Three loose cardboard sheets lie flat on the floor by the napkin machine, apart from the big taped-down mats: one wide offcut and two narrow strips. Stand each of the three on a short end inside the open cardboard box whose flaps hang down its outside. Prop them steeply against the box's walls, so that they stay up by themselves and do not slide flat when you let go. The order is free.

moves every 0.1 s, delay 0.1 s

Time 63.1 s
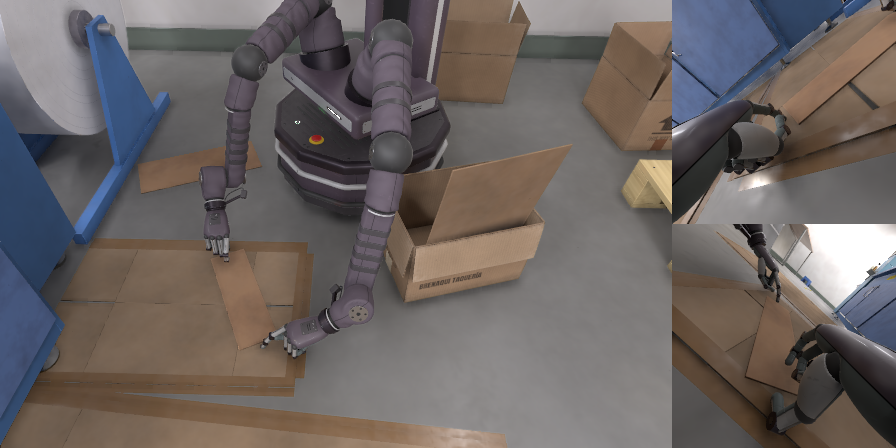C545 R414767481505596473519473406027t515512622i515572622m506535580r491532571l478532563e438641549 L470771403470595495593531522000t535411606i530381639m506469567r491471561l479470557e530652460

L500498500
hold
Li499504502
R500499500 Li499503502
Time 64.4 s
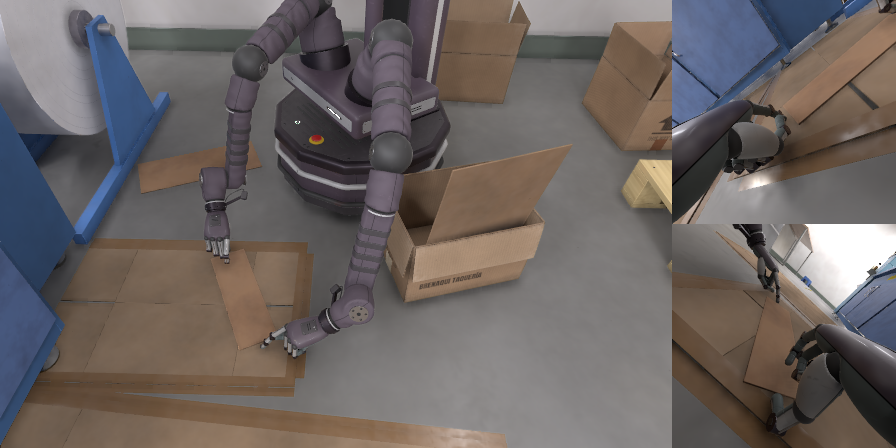C545 R415766478505596473519473406028t514511622i515572622m506535580r491532571l478532563e439641549 L470771403469595495593531522000t535411606i530382640m506469567r491471561l479470557e530652460

R503499493
R503499493t501501499
R503499493 Li500503501
R504499494
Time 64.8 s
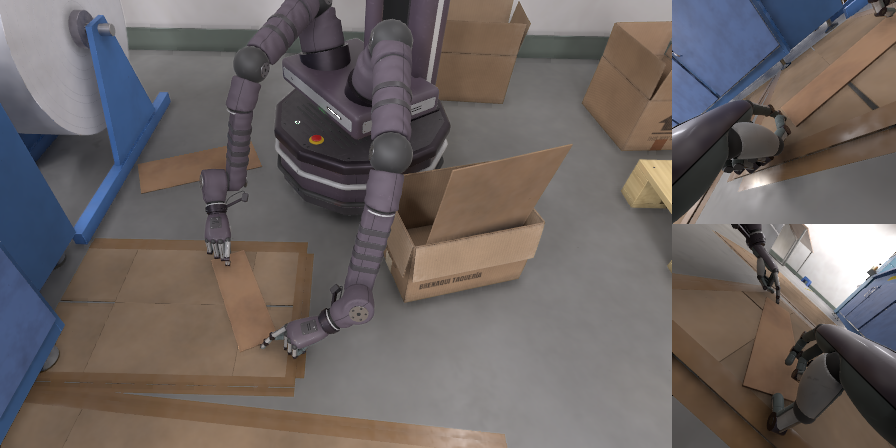C545 R416766476505596473519473406027t515512622i515572622m506535580r491532571l478532563e440642549 L470771403469595495593531522000t535411606i529382640m506469567r491471561l479470557e530652459

R503499494
R504499493 Li500503501
R504499492
R504499492
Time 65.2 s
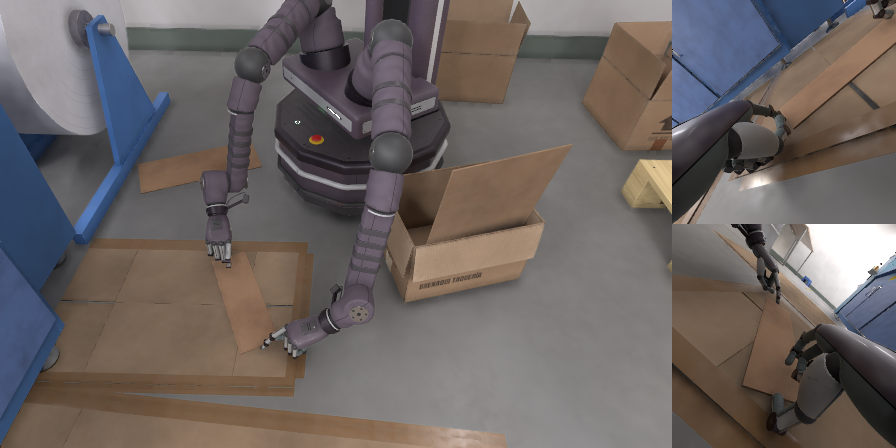C545 R417766475505596473519473406028t515511622i515572622m506535580r491532571l478532563e440642548 L470771403469595494592531522000t535411606i527383640m506469567r491471561l479470557e530652459

R499499502 L500499501500500500500i503503500
Rt501501500
Li505502500
Li503503501
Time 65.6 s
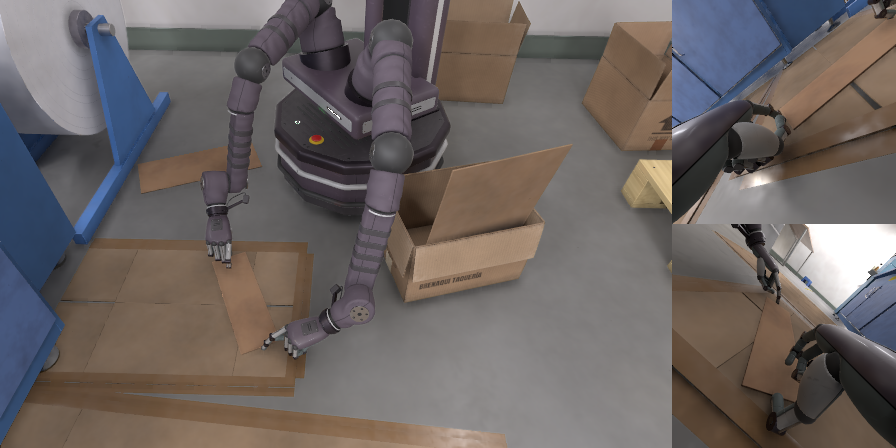C545 R417766475505596473519473406027t515511622i515572622m506535580r491532571l478532563e440642548 L470771402469595494592531523000t535411606i529384640m506469567r491471561l479470557e530652459

Li503504501
R500499500 Li502503501
Li502503501
Re509504496
Re515506494 Li502502501
R501499499e518507493 Li502501501
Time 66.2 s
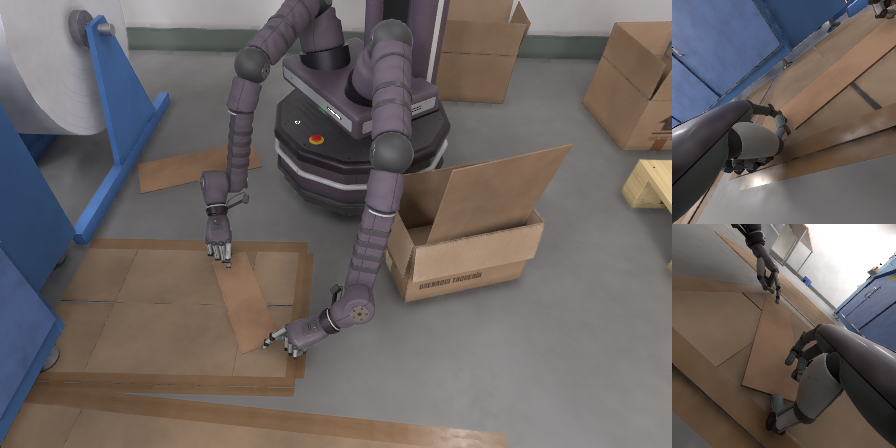C545 R417766475505596473519473406027t515511622i515572622m506535580r491532571l478532563e441643548 L470771402469595494592531523000t535411606i529385640m506469567r491471561l479470557e530651459

R502499497e511505496 L500501501
R503499495t500501500e503502499 L500502501i502499500
R502496495 Li502498500
R502492496 L499502502
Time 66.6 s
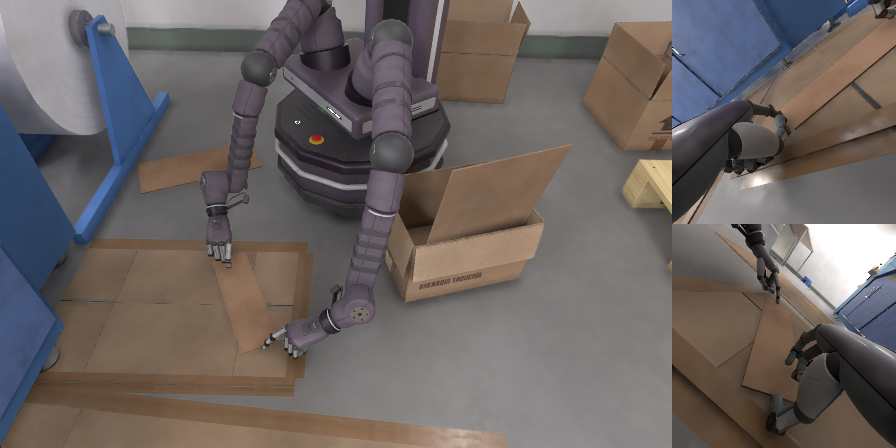C545 R417766475505596473519473406028t515511622i515572622m506535580r491532571l478532563e445644547 L470771402469595494592532523000t535411606i529384641m506469567r491471561l479470557e530652460

R502485496t500502499 Li503499500
R502478496t500502499 L498501502i504499499
R502469495 Li504498499
R503461494t500502499 Li504499499
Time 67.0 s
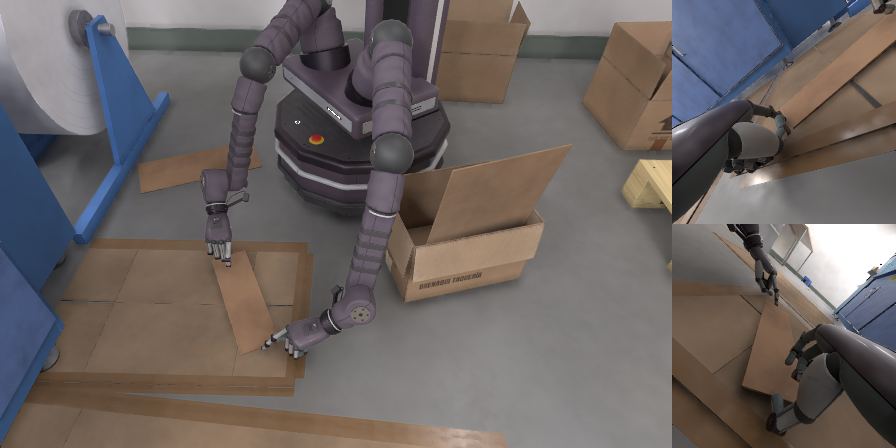C545 R417762474505596473519473406028t514511622i515572622m506535580r491532571l478532563e445638545 L470771402469595494592532523000t535411606i528382640m506469567r491471561l479470557e530652460

R504452491 Li504501500
R505446489e510452494
R507443485t501502499e512451495 Li505501500
R509443483e514454496
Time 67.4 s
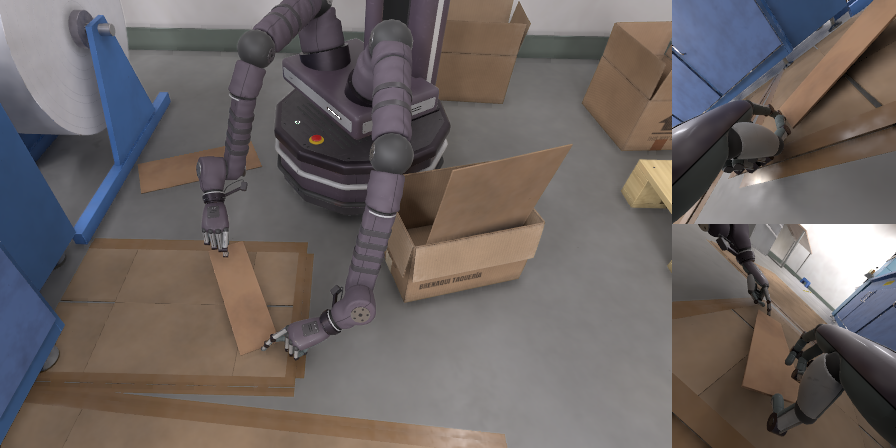C545 R418747472505596473519473406028t514511622i515572622m506535580r491532571l478532563e447623543 L470771402469595494592532524000t535411606i528382640m506469567r491471561l479470557e530652460

R510444480
R512445477t501503499
R513446474 Li506501500
R514448471
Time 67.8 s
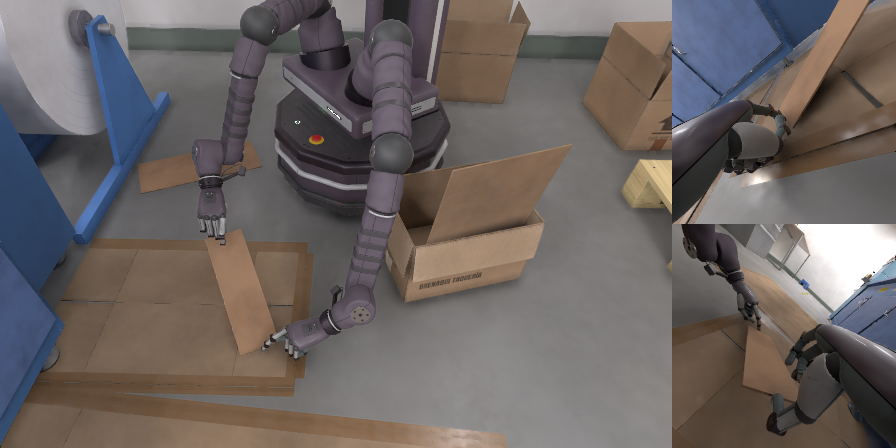C545 R420729466505596473519473406027t515512622i515572622m506535580r491532571l478532563e451608543 L470771402469595494592532524000t535411606i528382640m506469567r491471561l479470557e530652460

R516450468e514472502
R517453466e515477501
R518455464 Li507501501
R519457462t502501500
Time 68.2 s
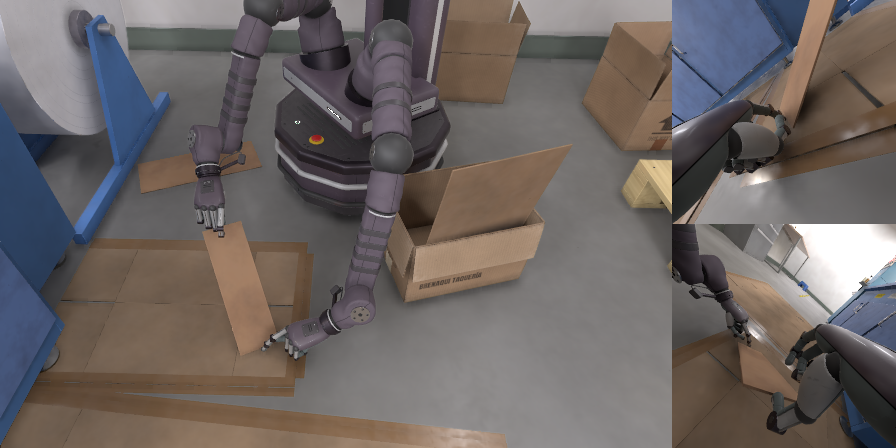C545 R424714458505596474519473406026t515513621i515572622m506535580r491532571l478532563e454600544 L470771402469595494592532524000t535411606i528382640m506469567r491471561l479470557e530652460

R520460460 Li507502500
R521463458t501500500 Li507500499
R521466456 Li507501500
R521469455t501499500e508510494
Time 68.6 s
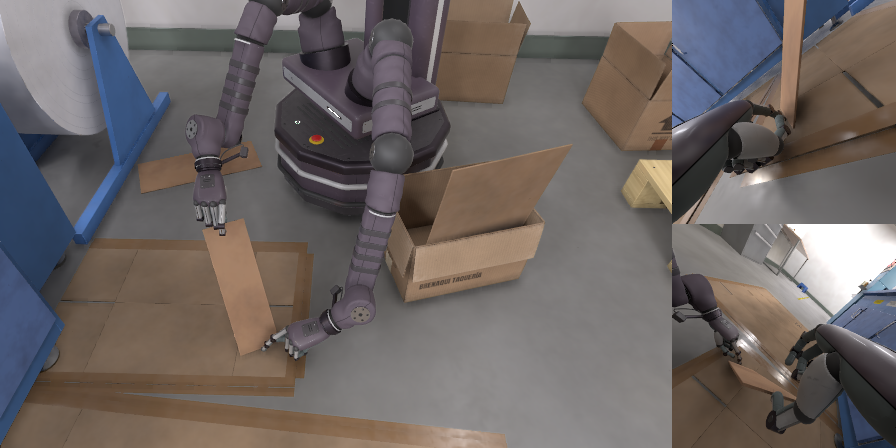C545 R430699443505596474519473406026t515513621i515572622m506535580r491532571l478532563e457595544 L470771402469595494592532524000t535411606i529382640m506469567r491471561l479470557e530653460

R522472454t501499500
R522476453 Li507502500
R523478451
R521481451t501499500
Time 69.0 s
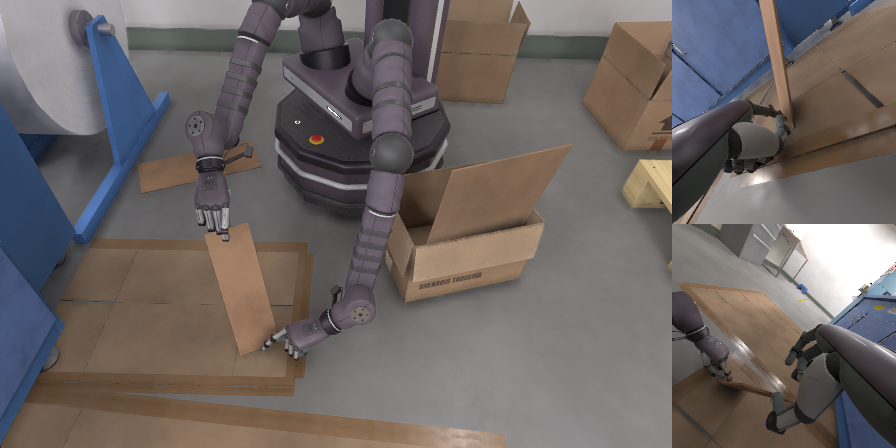C545 R437688428505596474519473406026t515512621i515572622m506535580r491532571l478532563e460601542 L470771402469595494592532524000t535411606i530382640m506469567r491471561l479470557e530652460

R518486456
R512490464499501500500t500498500
R505493474498502500500e491569498 Le498500501
R509498484499500500500e488564502 L500499501i503503501e498501501
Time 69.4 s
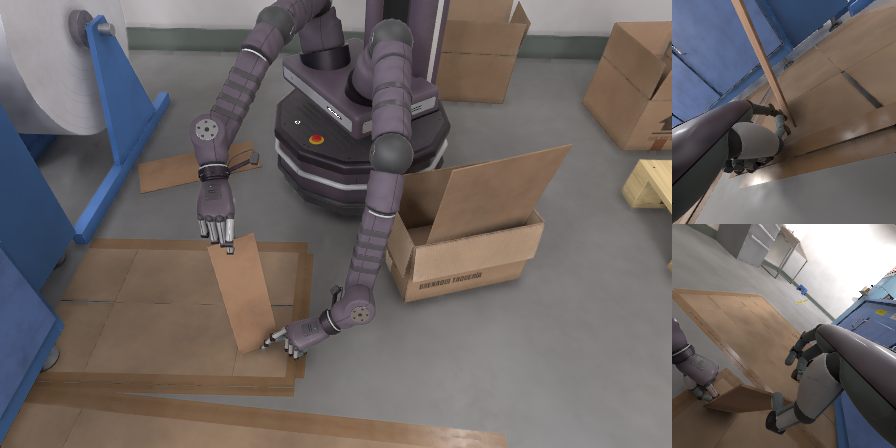C545 R442683415505596474519473405027t516512621i515572622m506535580r491532571l478532563e460614539 L470771402469595494592532524000t535411606i532382640m506469567r491471561l479470557e530652460

R512501493t500499500e491544505 L502496496
R513502498e494524504 L504490490499502499500i501504501
Re497511503 L505477482497503499500
L505463475495505499500
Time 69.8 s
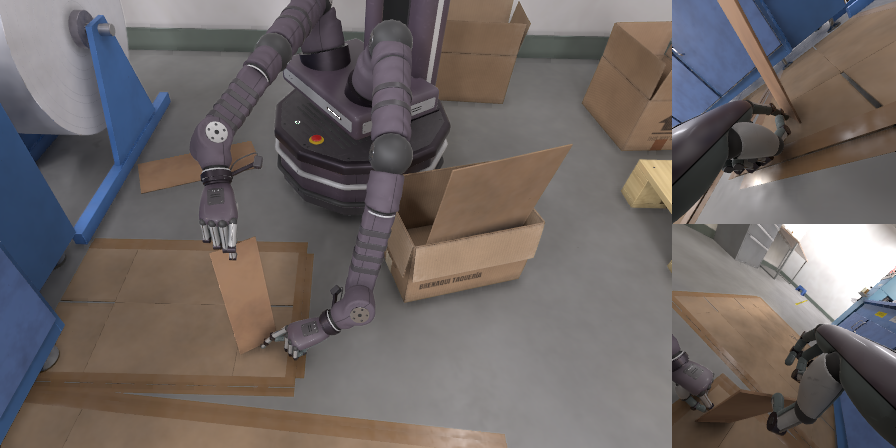C545 R444682411505596473519473406027t514512622i515572622m506535580r491532571l478532563e457630540 L470771402469595495592531522000t535411606i535383640m506469567r491471561l479470557e530652460

L503453474494507499500i495498500
L502449475493508499500
Rt502498501 L500448478493508500500i496498500
L499448479492509500500
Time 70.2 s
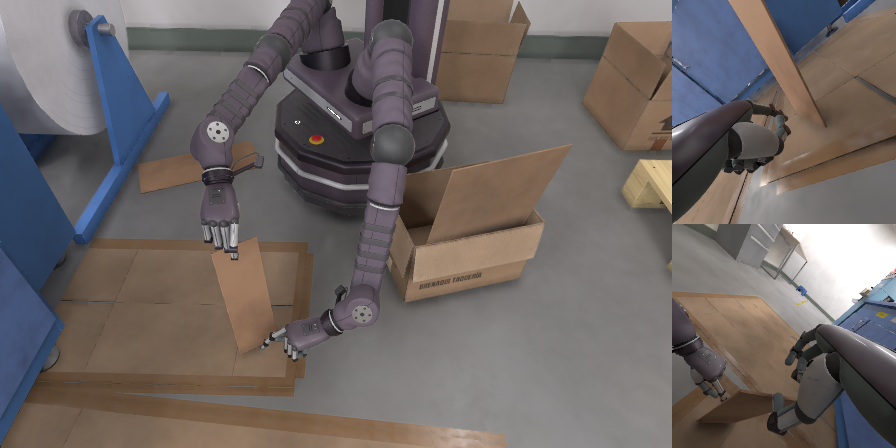C545 R445682411505596473519473406027t514512622i515572622m506535580r491532571l478532563e457630540 L472755392470595490594532513000t535411606i531383640m506469567r491471561l479470557e530640457

L499452481493508500500
R500505501 L499458482494507500500
L500468487496505500500
L500478491497504500500
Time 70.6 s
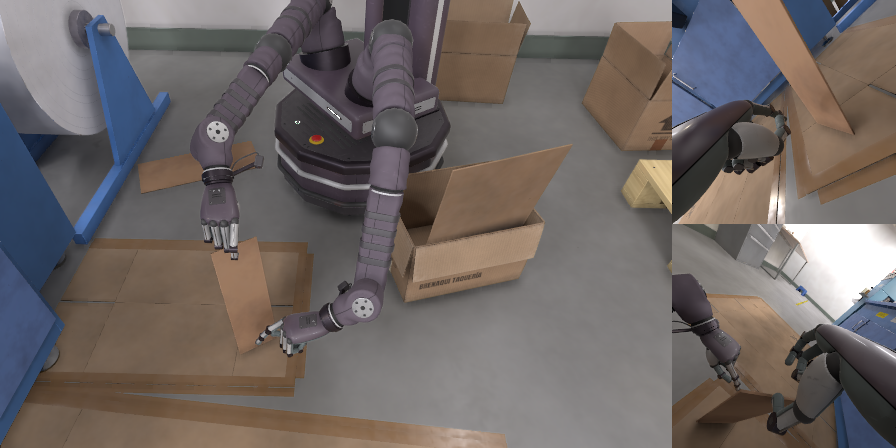C545 R445682411505596473519473406027t514512622i515572622m506535580r491532571l478532563e457629540 L471740385468594485595532502000t535411606i530382640m506469567r491471561l479470557e530632455

hold
L500494498
hold
Rt502498500
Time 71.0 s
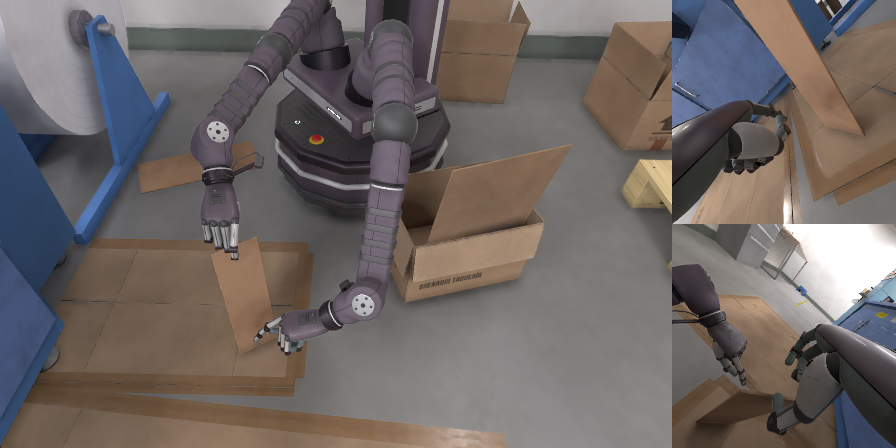C545 R445682411505596473519473406027t514512622i515572622m506535580r491532571l478532563e457629540 L471736384468593484595532499000t535411606i530382640m506469567r491471561l479470557e529630455

hold
hold
Rt503498500 Lt500503504i499501500m500500502
Lt498522521i498503500m500501517r500500501
Rt503497500 Lt493552535i496505500m499484550r500499503l500500501
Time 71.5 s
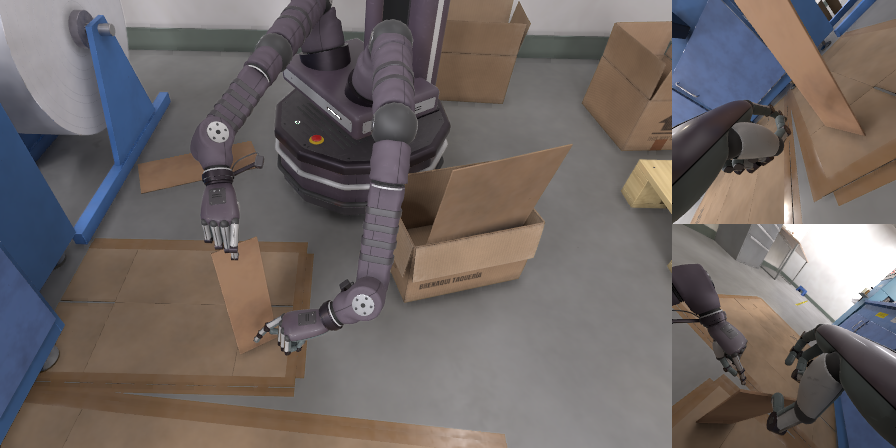C545 R445682411505596473519473406027t515512622i515572622m506535580r491532571l478532563e457629540 L471736384468593484595532499000t534418614i529384641m506470573r491471561l479470557e529630455

Lt485593528i495506500m500449565r500499505l499499503
Lt484580512m501425549r500499505l499499505
Lt488554495r500498505l499499505
Rt502498500 Lt494524493m501471502r500498504
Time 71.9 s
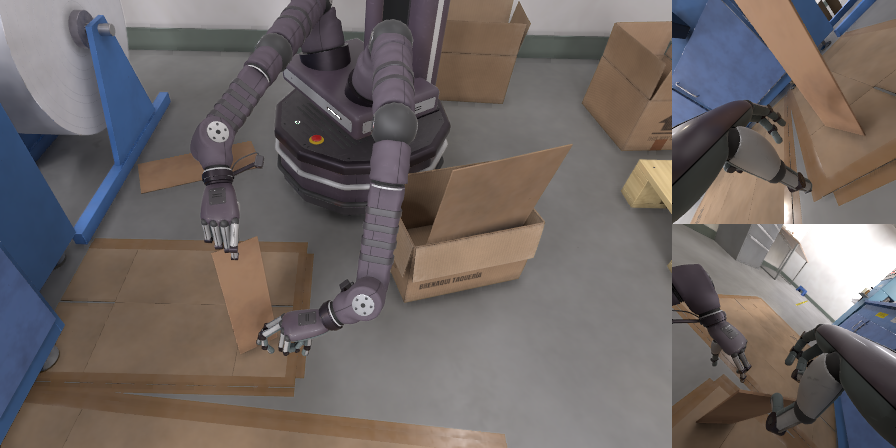C545 R445682411505596473519473406028t515511622i515572622m506535580r491532571l478532563e457629540 L471736384468593484595532499104t517514641i524390641m506400642r491469568l478469562e529631455

Lm500491499l500500501
hold
Lt500496501i500503500m500502500
L501494501499501499500t500482502i500512500m500512500
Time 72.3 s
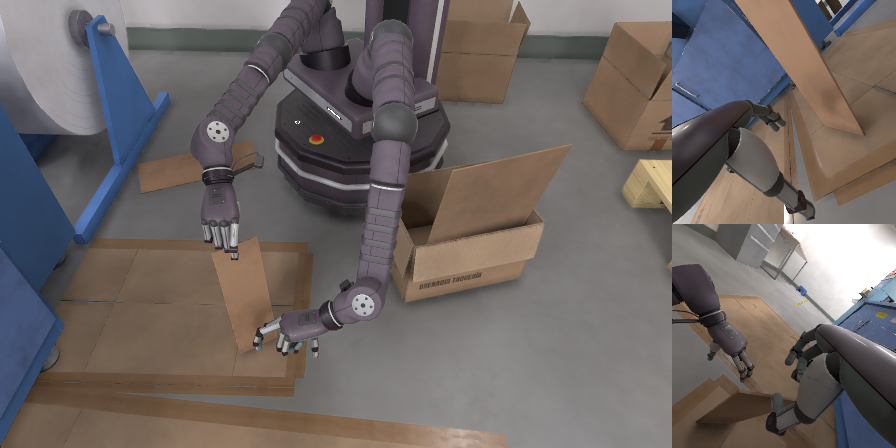C545 R445682411505596473519473406027t515511622i515572622m506535580r491532571l478532563e457629540 L471736384468593484595532499114t515524637i524390641m506391641r491468570l478468563e529631455

L502488503497503499500t500482502i500512500e505489500
Re499508502 L504473506494508499500t500486501i500512500m500512500e508473498
L506459509491513499500t500487500i500512500m500512500e511459499
Re498507501 L507446511488517498500t500489500i500512500m500512500e510448501
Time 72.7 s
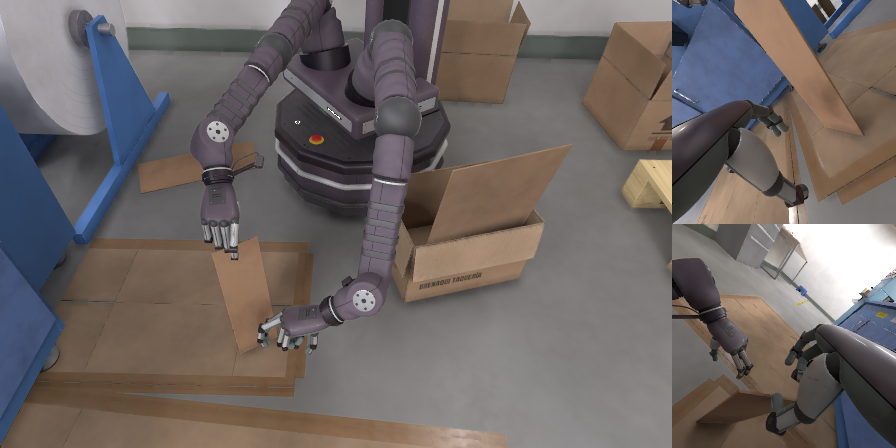C545 R445682411505596473519473406027t515511622i515572622m506535580r491532571l478532563e457630540 L472730385468593481595531490078t515501640i524408641m506408641r491468570l478469563e532623455

Rt501499500 L508442513487519498500t500490500i500512500m500512500
L509441513487519498500t500491500i500512500m500512500
L509441513487519498500i500512500m500512500
L509442514487519498500t501500500i500501500m500502499l500500499
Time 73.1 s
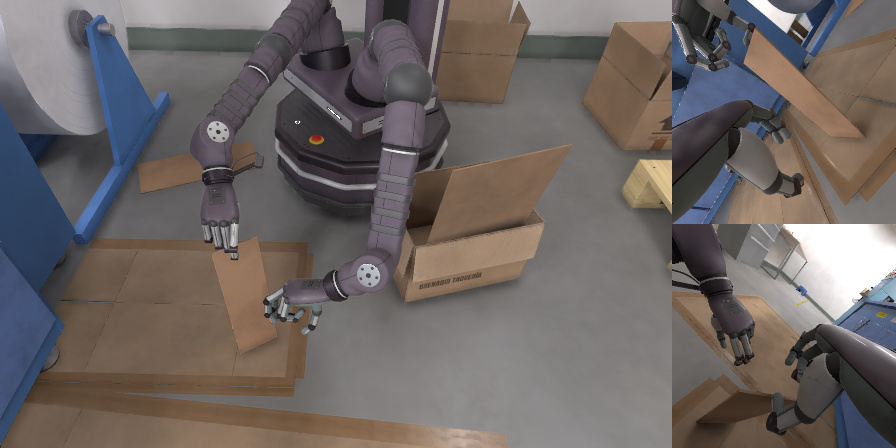C545 R445682411505596473519473406027t515512622i515572622m506535580r491532571l478532563e457630540 L475713388466591475591526469052t515490640i524423641m506423641r491468570l478469563e534609456

L508444515487519498500t500508500i500501500m500501500l500499500
L506449518487519498500t500502500i500503500m500503500l500500501
L503455520486519499500t500498500l500500501
Rt502498501 L499461524486518500500t500495500e510465516
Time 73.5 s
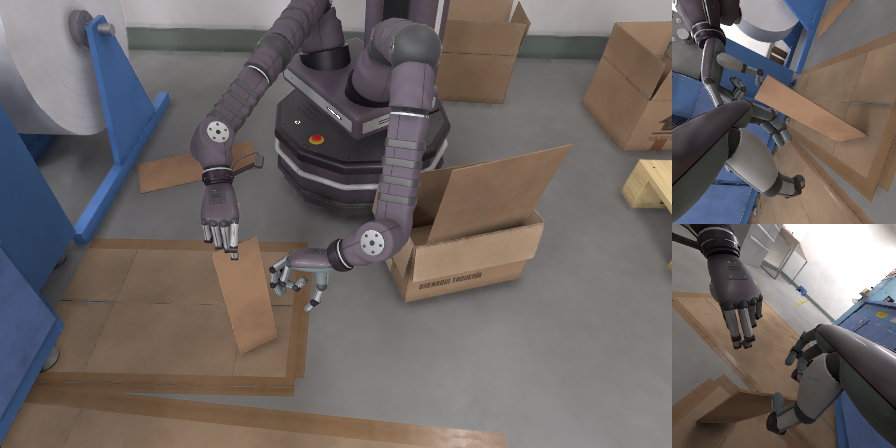C545 R445682411505596473519473406027t515512622i515572622m506535580r491532571l478532563e457630540 L477693394461586468581516444049t515492640i524428641m506428640r491468570l478468563e537589462

Re500506502 L497467527485518501500t500495499i500503499m500502499l500500499
L495473531485517502500t501485498i499508498m500507498r500499497l500500497
L492478533485517503500t500502500i500499500m500500501r500500501l500500499
Rt501498500 L490483536485517504500t499503500m500497501r500500501l500500501
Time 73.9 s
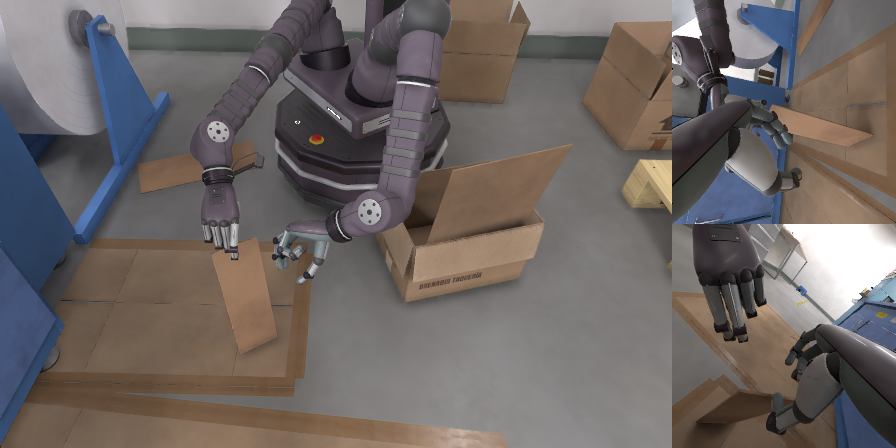C545 R445682411505596473519473406027t515512622i515572622m506535580r491532571l478532563e457630540 L475684401454580462570507429033t516481639i523434639m506433639r491467568l478468561e540580467

L488487537484517504500
L487491539484516504500t500501500
Rt503498500 L485492540484516505500
L486494538485515505500
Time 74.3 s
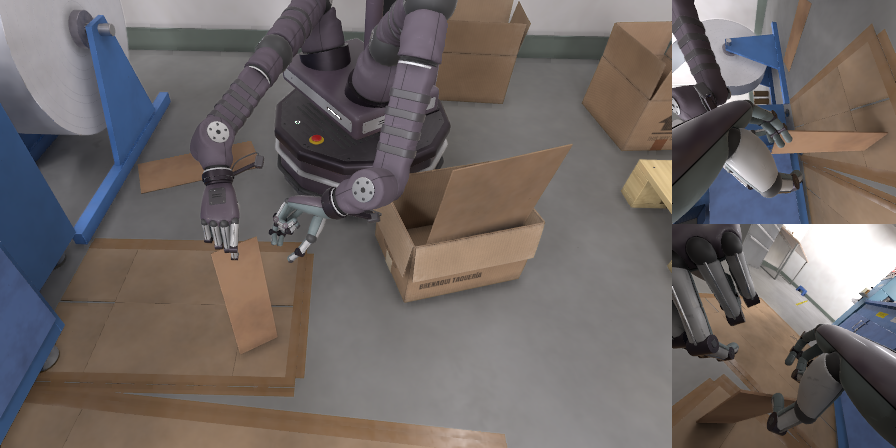C545 R445682411505596473519473406027t514512622i515572622m506535580r491532571l478532563e457630540 L471679413443570458555495417044t515488639i524428640m506428640r491468570l478468563e542572472

L487494534486514504500
L490496527489511503500
Rt502498500 L493497519493508502500
L496498512
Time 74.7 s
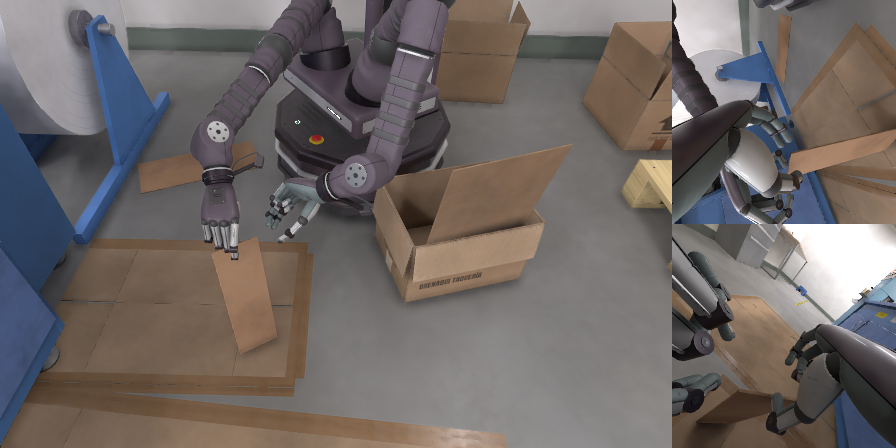C545 R445682411505596473519473406027t515512622i515572622m506535580r491532571l478532563e457630540 L466677424433561458542484411045t515488639i524428640m506428640r491468570l478468563e543568476

L498498506498502501500
hold
hold
hold
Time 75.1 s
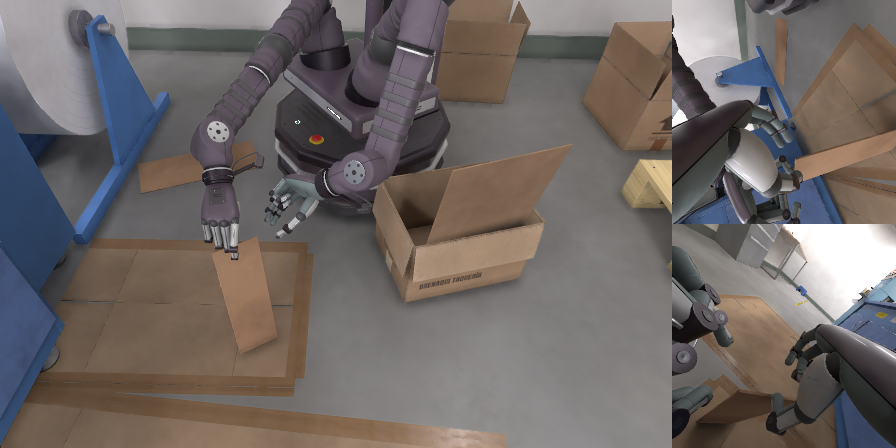C545 R445682411505596473519473406027t515511622i515572622m506535580r491532571l478532563e457630540 L465677426431559458540482410045t515488639i524428640m506428640r491468570l478468563e544567476

L495502500501497500500t500497500i500502500m500502500
L488506500501494500500t500495500
L480512497501492500500t501485498i499507499m500507498r500500497l500500498
L476516493501493500500t500496500i500502500m500502500r500501500l500500499
L474519488t500489498i499507498m500507498r500500498l500500498
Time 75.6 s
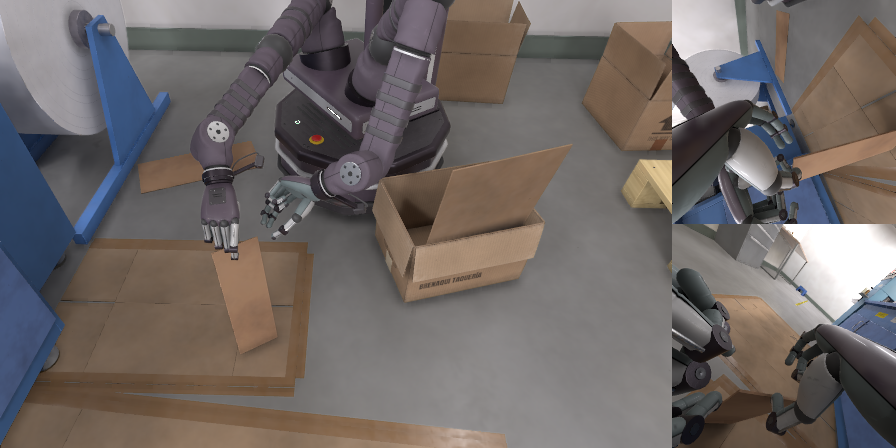C545 R445682411505596473519473406027t515511622i515572622m506535580r491532571l478532563e457630540 L462679426433560455544483412034t515481639i523432640m506432640r491468569l478468562e543568475

L475521485500498500500t499506501i501499501m500499501r500500502l500500501e489525480
L477520484e490525481
L481518486
L485512489i500499500
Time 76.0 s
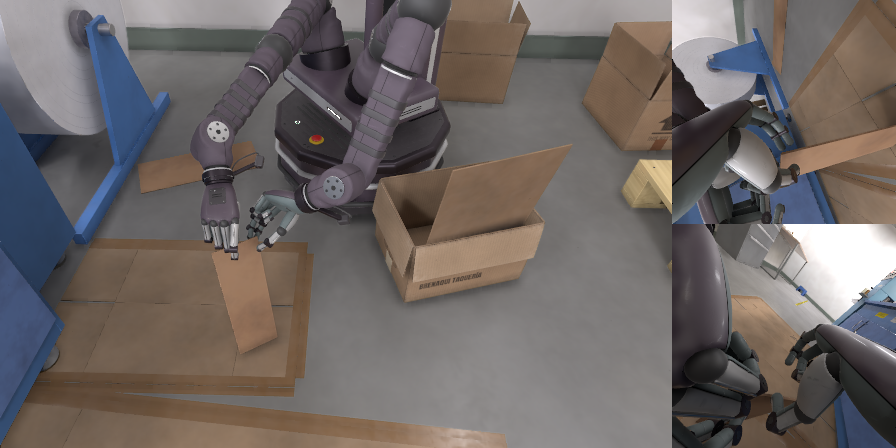C545 R445682411505596473519473406027t515511622i515572622m506535580r491532571l478532563e457630540 L453687420435560453548484414034t515482639i524433641m506433640r491468570l478468562e538577468

L490508493
L494504496
Rt501498501
hold
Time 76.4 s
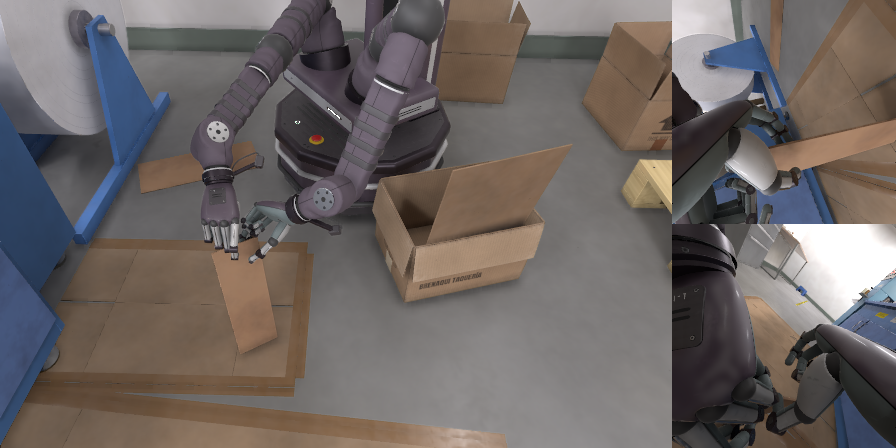C545 R445682411505596473519473406027t515511622i515572622m506535580r491532571l478532563e458630540 L450690418435560453548484414035t515483639i524433641m506433640r491468570l478468562e536580466

hold
hold
Lt500495500i500505500m500505500
hold
Lt500495500i500505500m500505500
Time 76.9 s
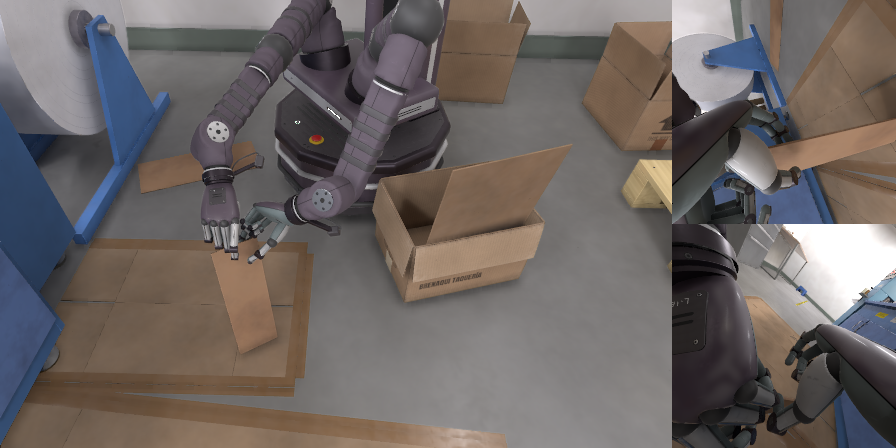C545 R445682411505596473519473406027t514511622i515572622m506535580r491532571l478532563e458630540 L449690418435560453548484414028t515479640i524437641m506437640r491468570l478468562e536580466

Lt500496500i500505500m500505500
Lt500496500i500505500m500505500
Lt500496500i500505500m500505500
Rt502498500 Lt500496500i500505500m500505500
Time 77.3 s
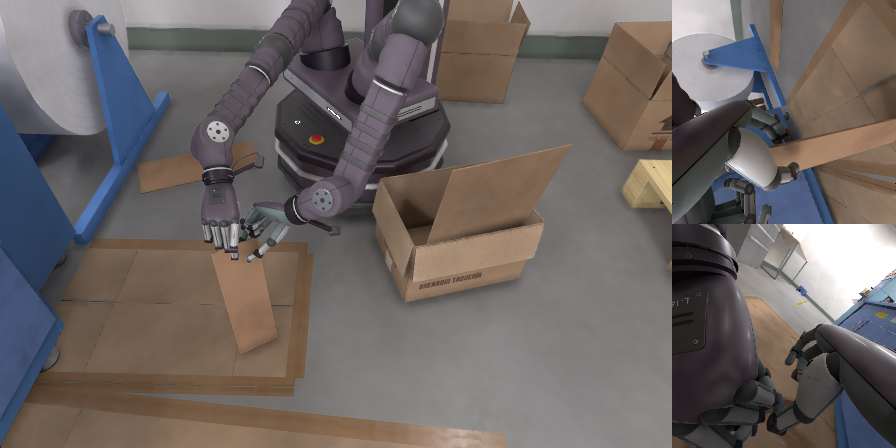C545 R445682411505596473519473406027t514511622i515572622m506535580r491532571l478532563e458630540 L449690418435560453548484414017t515475640i524443641m506443640r491468570l478468562e536580466

Lt500496500i500505500m500505500
Rt502498499 Lt500496500i500505500m500505500
Lt500496500i500501500m500500499
Lt500495500m500499500
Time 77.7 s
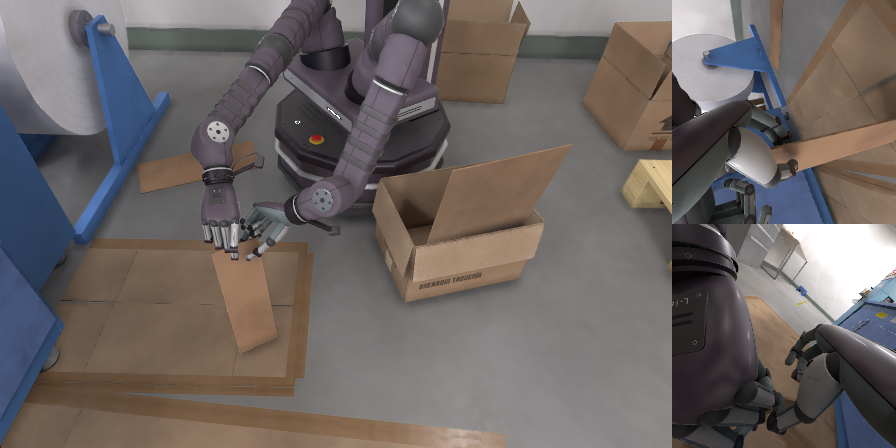C545 R445682411505596473519473406026t515512622i515572622m506535580r491532571l478532563e458630540 L449690418435560453548484414008t515470640i524447641m506447641r491468570l478468562e536580466

Rt502497500 Lt500495500
Lt500495500
Lt500495500
Lt500494498i499505498m500504498r500500499l500500499
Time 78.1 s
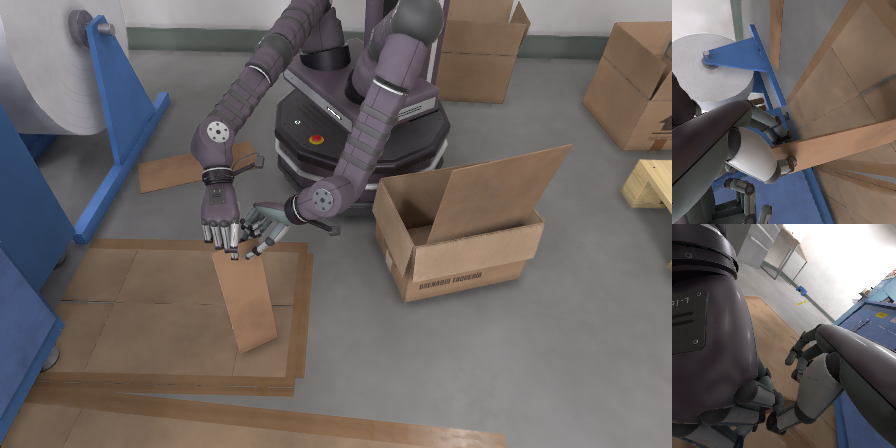C545 R445682411505596473519473406027t515512622i515572622m506535580r491532571l478532563e458630540 L450690418435560453548484414003t515464640i524446641m506446641r491468570l478468562e536580466

Lt502484493i498511495m499510495r500500496l500499497
Lt503474488i496516493m499515492l500500497
Lt503472486i496516492m499515492r500500496l500500497
Lt503472487i496516493r500499496l500499497
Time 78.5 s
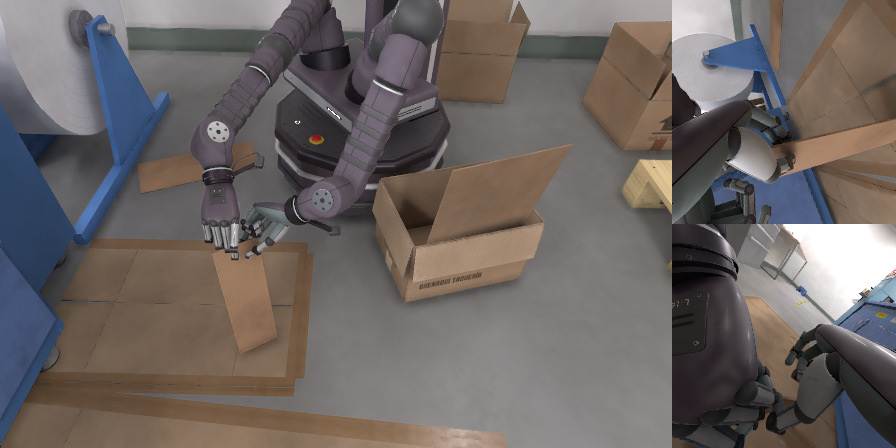C545 R445682411505596473519473406027t515512622i515572622m506535580r491532571l478532563e458630540 L449690418435560453548484414000t515461638i523448640m506448640r491468567l478468559e536580466

Ll500499497
Lr500499497l500499497
Rt501497500 Lr500499497l500499497
hold
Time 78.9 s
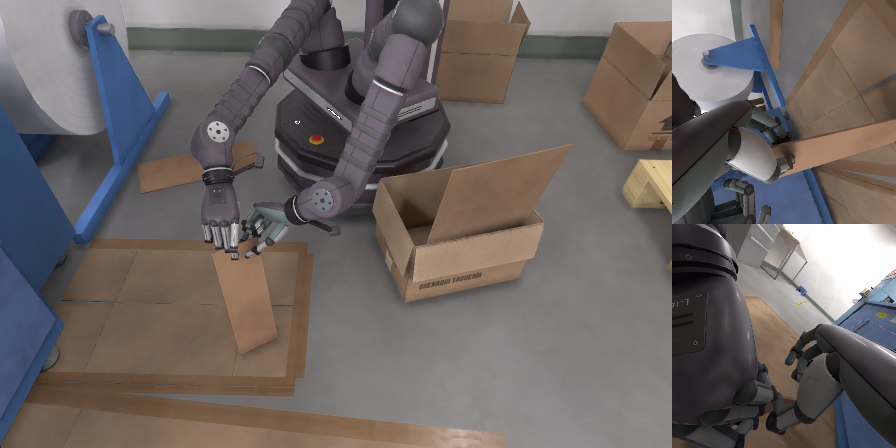C545 R445682411505596473519473406027t515512622i515572622m506535580r491532571l478532563e458630540 L450690418435560453548484414000t515461638i523448640m506448640r491466562l478466555e536580466

Li497517492r500499497l499499498
R498504502
R495501504e512482497
R494498508 Lr500498499l500499499
R493494514
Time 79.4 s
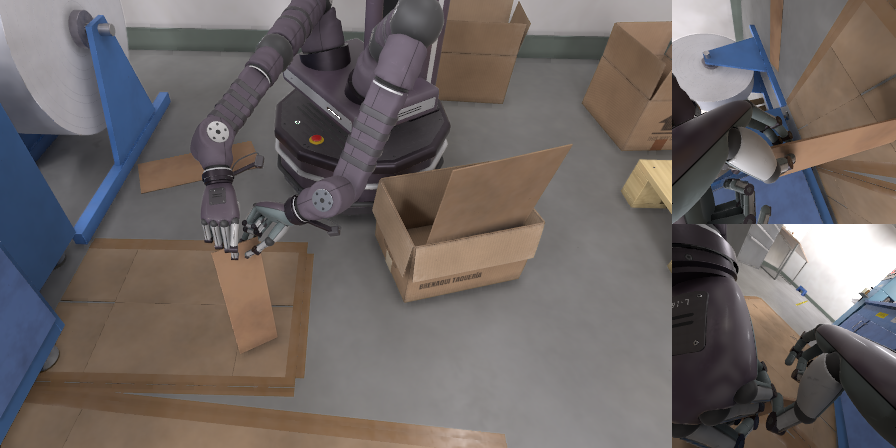C545 R444682411505596474519473406029t516510622i515572622m506535580r491532571l478532563e461625539 L449690418435560453548484414000t515461638i525449640m506448640r491465559l477465553e536580466

R491486523t500501500
R487482533t499502500
R482482541
R477487551
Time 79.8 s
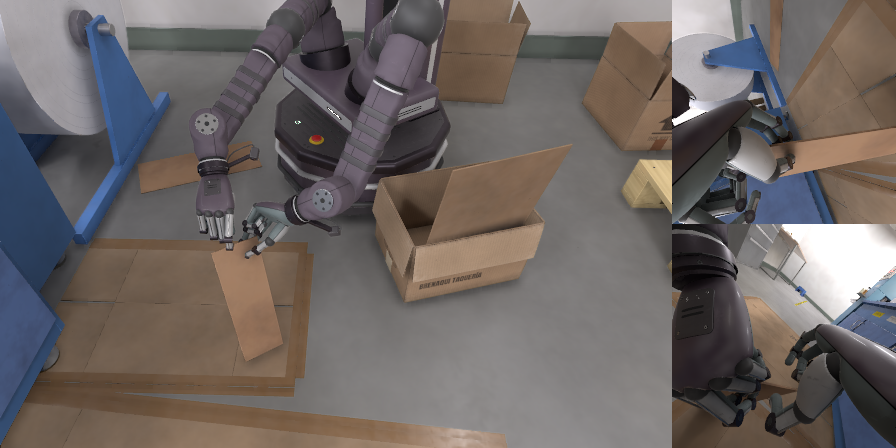C545 R441678419505596473519472406028t515511622i515572622m506535580r491532571l478532563e469605539 L449690418435560453548484414000t515461638i525449640m506448640r491464558l477464552e536580466

R472493558 L501497501
R469497562e502456515 L502492502501500501500
R468499563e499463515 L503482505503500501500
R466499564e495468515 L506469509505499503500
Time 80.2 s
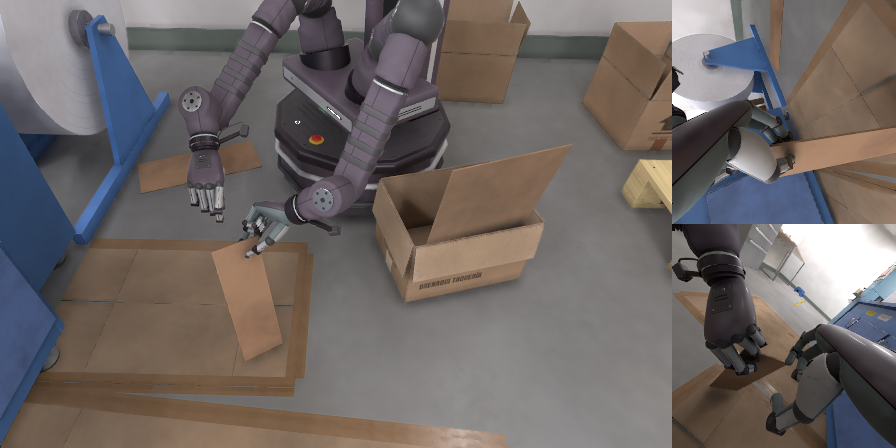C545 R432676437505596472519472406027t515511622i515572622m506535580r491532571l478532563e471589544 L450689418435560453548484414000t515461638i525449640m506448640r491464558l477464552e537579467

R467499562e492473514 L510457514507499504500
R470499557e490478513 L515447520508498505500
R474499548e490483511 L517441523508497505500
R481499536e491489508 L517437523507496505500
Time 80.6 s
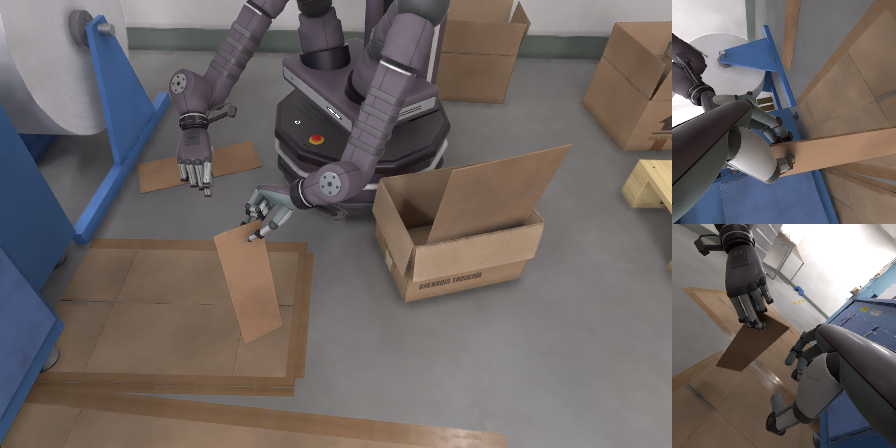C545 R422676457505596472519472406027t515511622i515572622m506535580r491532571l478532563e469580549 L453675423433561457550493414000t515461638i525449640m506448640r491464558l477464552e541568475

R487499524e494494505 L517435521506496504500
L519435520506495503500
L524438519505495502500
L533443520506493501500
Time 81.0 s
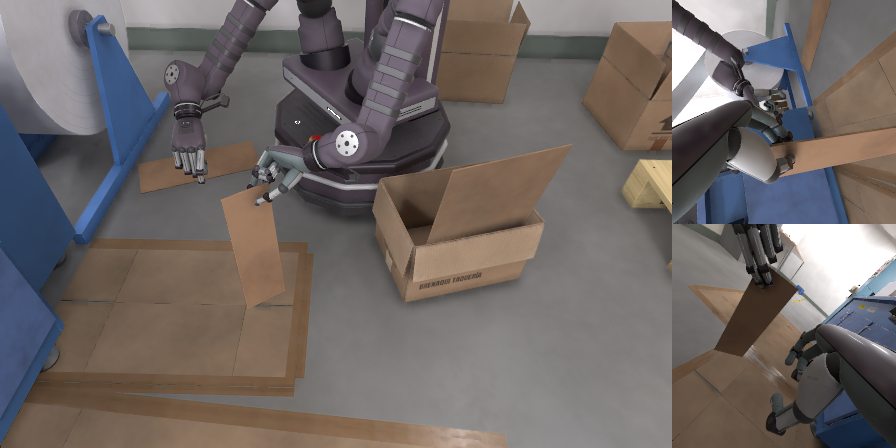C545 R418676464505596473519472406027t515511622i515572622m506535580r491532571l478532563e467578550 L458656429433561458554501416000t515461638i525449640m506448640r491464558l477464552e545557486

L542450520506492500500
L550456521506490499500
L554461521506489499500
L556464521506489498500
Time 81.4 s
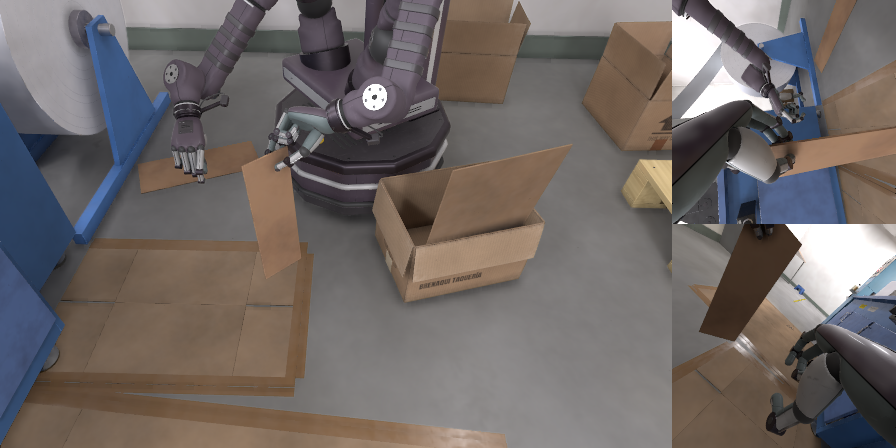C545 R418676464505596473519473406027t515511622i515572622m506535580r491532571l478532563e467578550 L474638436437564455563507422000t515461638i525449640m506448640r491464558l477464552e550544510

R500499501 L557465521507489498500
L557466520507489498500
L557466520507489498500
L557466521506489498500e493490547
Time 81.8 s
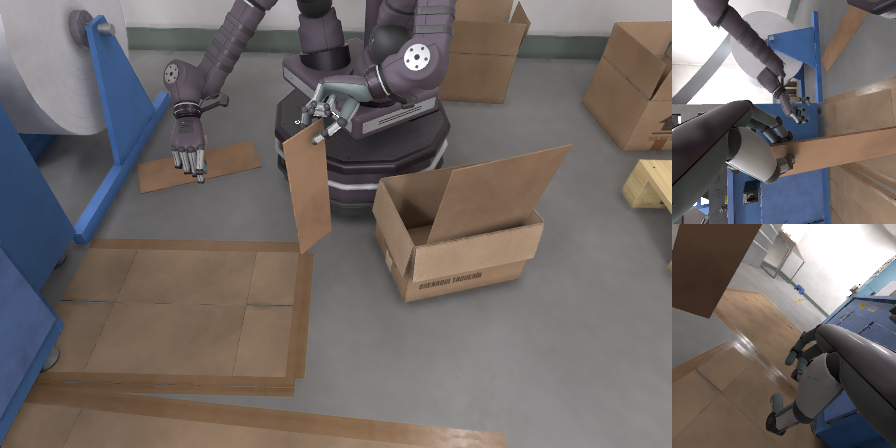C545 R418676465505596473519473406027t515511622i515572622m506535580r491532571l478532563e467578550 L493626443445568452572511432000t515461638i525449640m506448640r491464558l477464552e551538528

L558466521506489498500e490492544
L559467522506489498500e487494541
L559470522506488498500
L560473524505487498500
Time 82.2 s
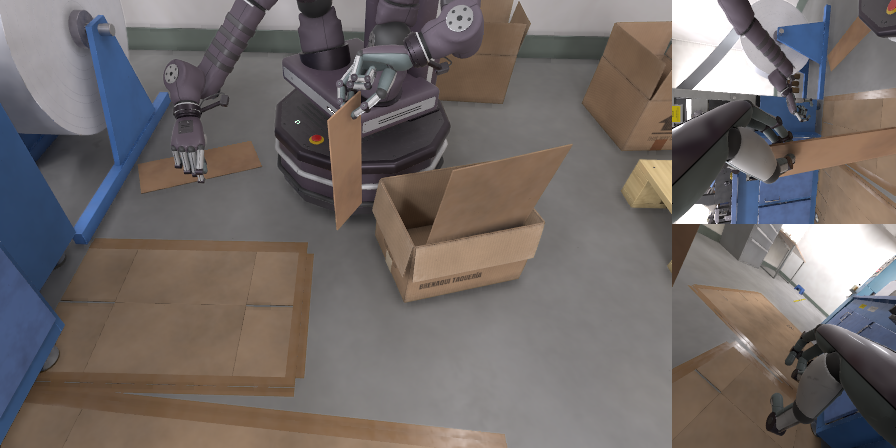C545 R418676465505596473519473406027t515511622i515572622m506535580r491532571l478532563e467578550 L512615450452573450581514443000t515461638i525449640m506448640r491464558l477464552e547536543

L560476526503487498500
L561479528502487498500
L561482529501486498500
L561485531501486498500e483501520
